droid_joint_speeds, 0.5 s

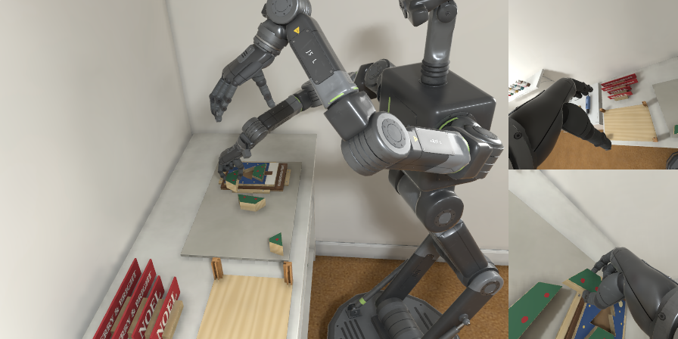R joints 41 58 -54 95 33 -64 57, 512 -389 101, -2 -6 -100, 95 -32 0, 23, tips 15 21 124, 15 73 125, 6 45 62, -11 42 56, -22 42 51. L joints 114 19 -57 74 68 -112 46, 502 108 620, 0 0 -100, -100 0 0, 96, tips 15 12 123, 21 -106 124, 4 -106 125, -13 -107 122, -28 -104 102. Torso joints 387. Base. Camera 616 958 1040, -12 -82 -56, -98 20 -9

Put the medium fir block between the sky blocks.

[-0.33, 0.53, 0.06, 0.11, 0.15, 0.41, 0.03, 0.91, 0.000, 0.000, 0.000, 0.000, 0.000, 0.000, 0.000, 0.000, 0.000, 0.000, 0.000, 0.000, 0.000, 0.000, 0.000, 0.00, 0.00, 0.00, 0.00, 0.00, 0.00, -0.01, 0.00, 0.000, 0.000, 0.000, 0.000, 0.000, 0.000, 0.000, 0.000, 0.000, 0.000, 0.000, 0.000, 0.000, 0.000, 0.000, 0.000, 0.000, 0.000, 0.000]
